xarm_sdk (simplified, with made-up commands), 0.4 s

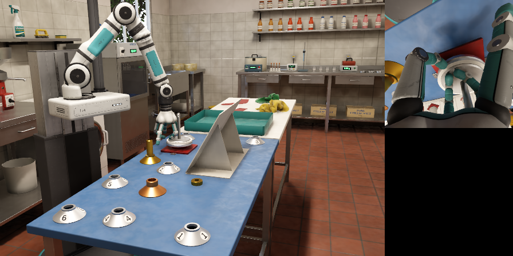R 266 361 58, 2 1 -100, 80 60 3, 20, tips 0 -19 132, 107 -35 134, 10 15 132, -10 15 133, -101 -33 138. Base. Camera 1561 -839 543, -66 71 -24, 73 68 -2
arm.set_servo_cartesian([265.9, 361.1, 57.9, 178.6, 0.1, 127.1])
arm.set_gripper_position(110)
arm.move_thumb(0.0, -18.7, 132.1)
arm.move_index(107.0, -34.6, 134.4)
arm.move_middle(10.5, 14.8, 132.4)
arm.move_ring(-10.1, 14.5, 132.5)
arm.move_little(-100.9, -32.7, 138.0)
base.move(0.0, 0.0, 0.0)

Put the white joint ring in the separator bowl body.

arm.set_servo_cartesian([258.4, 355.1, 118.8, 179.2, -0.1, 127.1])
arm.set_gripper_position(115)
arm.move_thumb(0.0, -19.2, 131.9)
arm.move_index(112.1, -36.0, 129.7)
arm.move_middle(10.8, 15.2, 132.5)
arm.move_ring(-11.3, 15.4, 132.2)
arm.move_little(-112.5, -36.6, 129.4)
base.move(0.0, 0.2, 0.0)
